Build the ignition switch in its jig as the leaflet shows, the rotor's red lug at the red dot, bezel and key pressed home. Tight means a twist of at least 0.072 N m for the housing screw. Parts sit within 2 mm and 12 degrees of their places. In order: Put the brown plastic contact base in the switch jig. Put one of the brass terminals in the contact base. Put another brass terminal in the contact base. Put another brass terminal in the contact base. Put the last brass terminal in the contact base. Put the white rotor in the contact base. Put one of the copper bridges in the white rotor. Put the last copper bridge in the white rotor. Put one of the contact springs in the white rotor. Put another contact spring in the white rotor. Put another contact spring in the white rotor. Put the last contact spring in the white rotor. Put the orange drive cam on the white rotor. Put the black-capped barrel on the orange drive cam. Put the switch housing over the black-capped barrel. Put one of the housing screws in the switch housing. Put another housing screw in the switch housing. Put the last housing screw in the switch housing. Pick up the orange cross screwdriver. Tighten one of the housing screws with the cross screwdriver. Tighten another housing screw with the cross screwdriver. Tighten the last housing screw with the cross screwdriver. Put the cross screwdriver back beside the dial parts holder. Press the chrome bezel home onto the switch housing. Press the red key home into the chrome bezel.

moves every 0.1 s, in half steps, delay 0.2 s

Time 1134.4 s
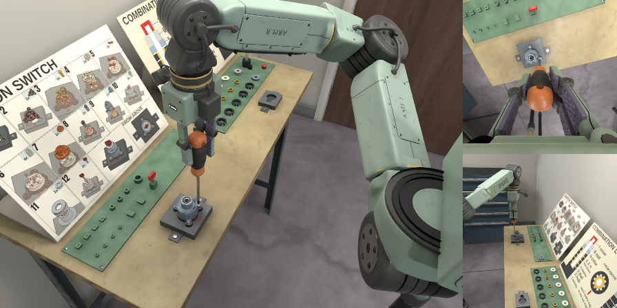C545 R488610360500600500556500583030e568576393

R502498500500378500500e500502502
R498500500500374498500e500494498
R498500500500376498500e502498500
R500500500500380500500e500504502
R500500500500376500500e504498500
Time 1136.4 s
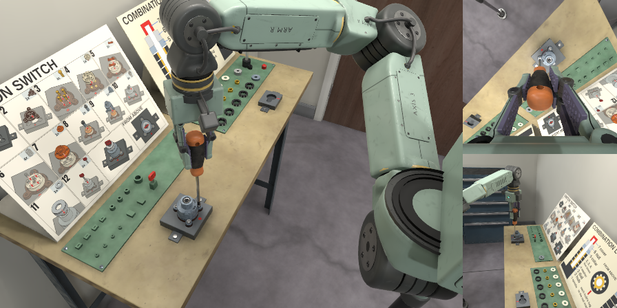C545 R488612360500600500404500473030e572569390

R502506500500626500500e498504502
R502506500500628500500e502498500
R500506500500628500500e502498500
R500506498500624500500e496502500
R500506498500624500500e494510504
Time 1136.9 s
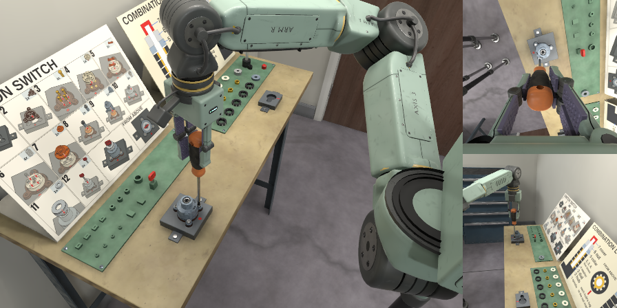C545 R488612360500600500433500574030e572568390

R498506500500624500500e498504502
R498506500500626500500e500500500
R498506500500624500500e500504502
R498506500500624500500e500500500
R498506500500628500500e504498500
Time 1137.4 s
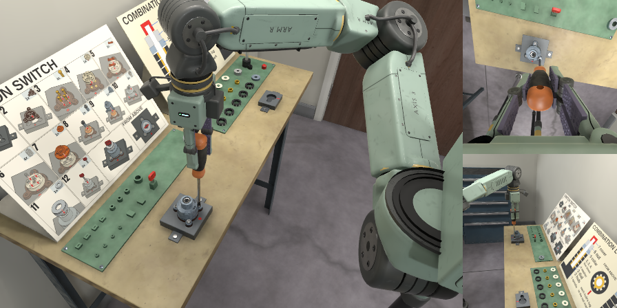C545 R488612360500600500535499594030e571568389

R500506500500628502500e504502502
R500506502500628502500e500512506
R500506502500626502500e502506502
R498506502500626500500e506490494
R498506502500618500500e504492496
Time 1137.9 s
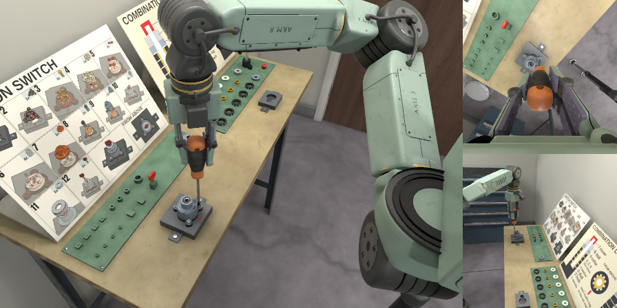C545 R488612359500600500599500512030e571568390

R498506502500576500500
R498506502500534500500e502506504
hold
hold
R502496502500496502500
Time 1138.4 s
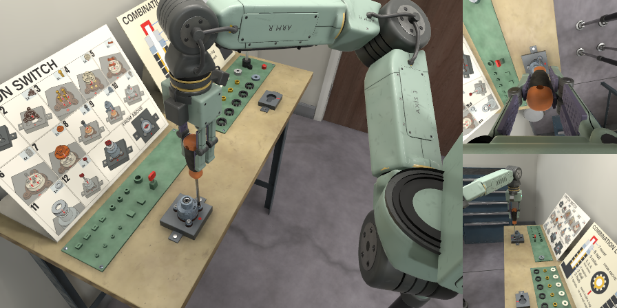C545 R488612360501600500579499439030e571567389

R502490502500484502500
R500490498502450500500
R500494496502412500500
R500498498500388500500
R502500500500380500500e483540517
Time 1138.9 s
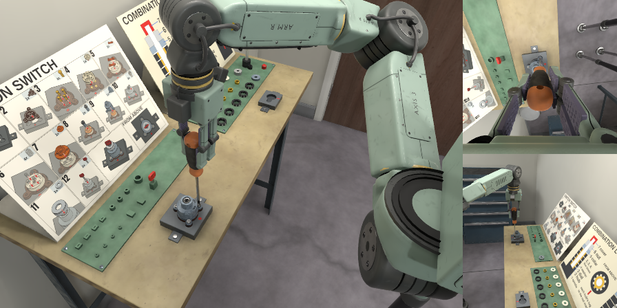C545 R488610360500600500587500451030e571569390

R498500500500378498500e488516507
R498500500500374498500e494506502
R500500500500376500500e500500500
R500500500500378500500e506496500
R502498500500378500500e502500500
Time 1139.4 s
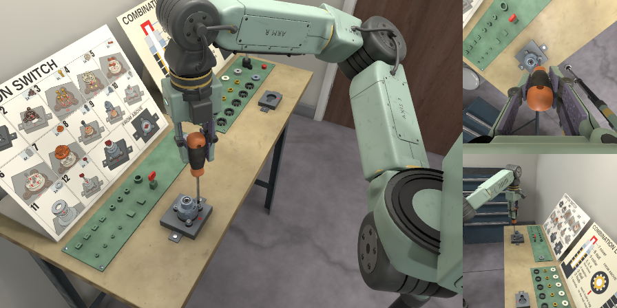C545 R488610360501600500586499552030e567576393

R502500500500376500500e500502500
R500500500500374500500e502498500
R502500500500376500500e500500500
R502500500500376500500e498502500
R500500500500376500500e502500500
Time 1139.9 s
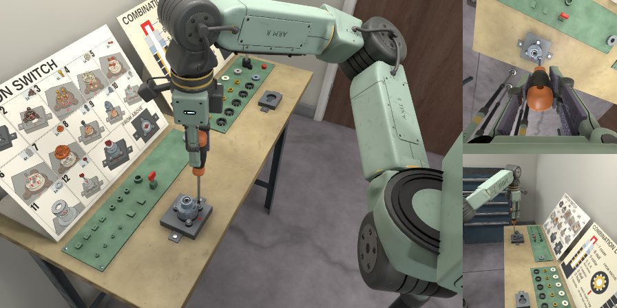C545 R488610360500600500494500600030e568576393

R498498500500378498500e500494498
R498500500500376498500e498500500
R500500500500378500500e500500500
R500500500500376500500e504498500
R502498502500376500500e500502500
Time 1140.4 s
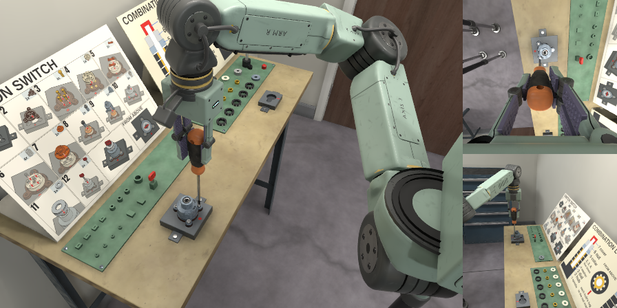C545 R488610360500600500409500541030e567576393

R498500500500376498500e496500500
R500500500500378500500e500496498
R500500500500386500500e498506502
R500508502500424500500
R500514500500476500500
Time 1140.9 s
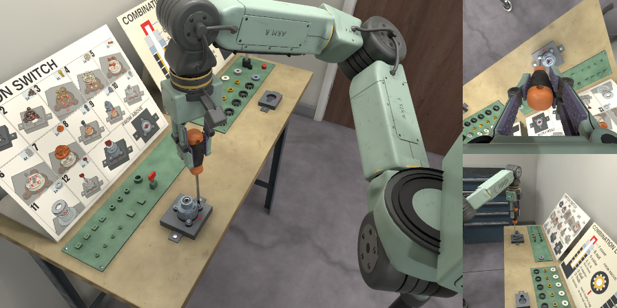C545 R488610360500600500422500437030e567576393

R502512500500544500500
R502506502500594500500
R498504502500618498500
R498504500500626498500e519448477
R500504500500628498500e509472487
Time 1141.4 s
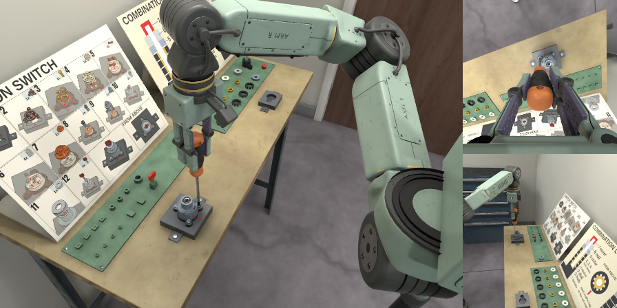C545 R488612360499600500424500435030e569575393

R500504498502624500500e504494498
R500504500500624500500e504496498
R500504500500626500500e502500500
R500504500500628500500e500508504
R500504500500626500500e498508504
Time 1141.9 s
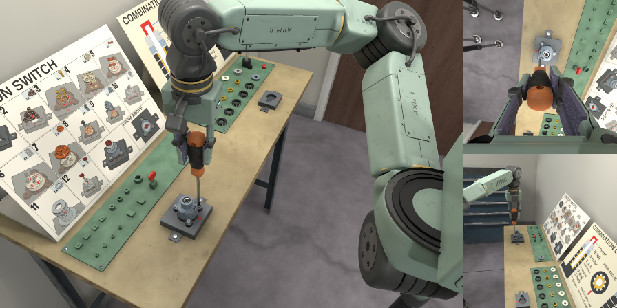C545 R488612360500600500407500538030e571568389

R500504500500624500500e502500500
R498504500500624500500e504498500
R498504500500626500500e500502502
R498504500500626500500e502498500
R502504500500626502500e504504502
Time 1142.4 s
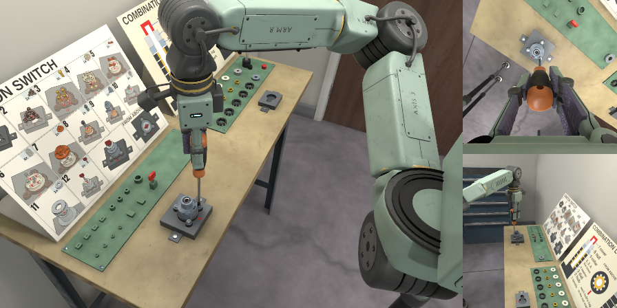C545 R488612360501600500492500600030e571568389

R502504500500626502500e502508504
R498504502500626500500e498508504
R498504500500626500500e498500500
R498504502500626500500e502496498
R500504500502626502500e502502500
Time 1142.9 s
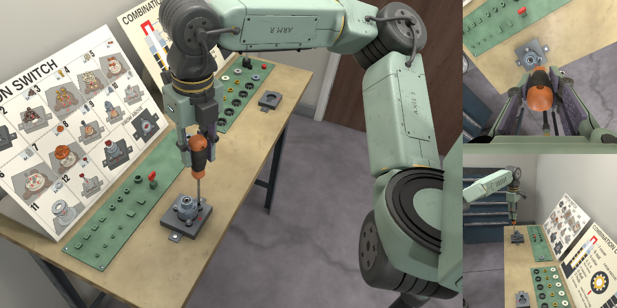C545 R488612360500600500585500553030e571569390

R498504502500624500500e506492496
R498504502500618500500e509480489
R498504502500576500500
R498504500502532500500
hold
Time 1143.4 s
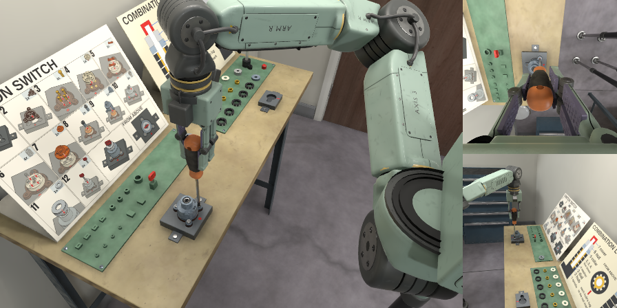C545 R488612360501600499587499450030e572566389

hold
R502498502500496502500
R502490502500486502500
R500490502500450500500
R500494498502414500500e477546523
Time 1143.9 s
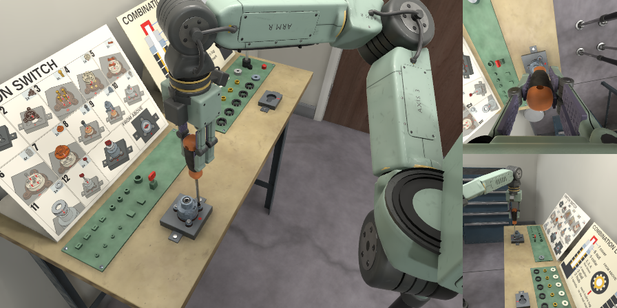C545 R488612360501600500580499440030e572565388

R498500498500388500500
R500500500500380500500e475554524
R502500500500376500500e485528511
R502500500500376500500e498504502
R502500498500378500500e502496498
